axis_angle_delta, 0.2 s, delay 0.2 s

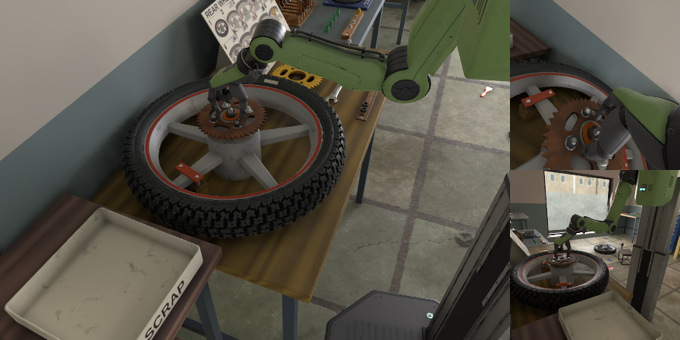R 543 -231 177, 0 -2 -100, 98 -20 0, 31, tips 15 15 125, 15 79 125, 7 43 74, -10 40 66. Base. Camera 272 550 777, 19 -69 -70, -97 -22 -6

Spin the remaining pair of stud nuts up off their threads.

position: 0.8 1.2 -0.2; rotation: 0.97 -0.23 -0.03 1.5; gripper: 3.1; thumb: 0.1 0.0 0.0; index: 0.0 0.0 0.0; middle: 0.0 0.0 0.0; ring: 0.0 0.0 0.0
base: 0.0 0.0 0.0
